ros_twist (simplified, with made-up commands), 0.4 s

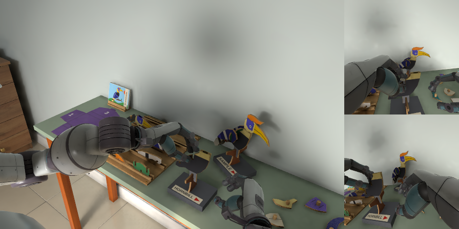R 674 -212 88, 26 74 -62, 95 -8 31, 36, tips 22 30 153, 34 86 154, 9 87 154. L 679 -73 157, 34 -50 -80, -94 -14 -31, 20, tips 22 -50 153, 34 -91 155, 10 -90 156. Base. Camera 114 -422 697, 70 51 -51, 59 -80 1

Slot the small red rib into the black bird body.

right_twist: {linear: {x: 0.000, y: 0.000, z: 0.000}, angular: {x: 0.00, y: 0.00, z: 0.00}}
right_gripper: {position: 0.036}
right_thumb: {thumb_x: 0.000, thumb_y: 0.000, thumb_z: 0.000}
right_index: {index_x: 0.000, index_y: 0.000, index_z: 0.000}
right_middle: {middle_x: 0.000, middle_y: 0.000, middle_z: 0.000}
left_twist: {linear: {x: 0.004, y: 0.028, z: 0.056}, angular: {x: 0.00, y: 0.00, z: 0.00}}
left_gripper: {position: 0.020}
left_thumb: {thumb_x: 0.000, thumb_y: 0.000, thumb_z: 0.000}
left_index: {index_x: 0.000, index_y: 0.000, index_z: 0.000}
left_middle: {middle_x: 0.000, middle_y: 0.000, middle_z: 0.000}
cmd_vel: {linear: {x: 0.000, y: 0.000}, angular: {z: 0.000}}
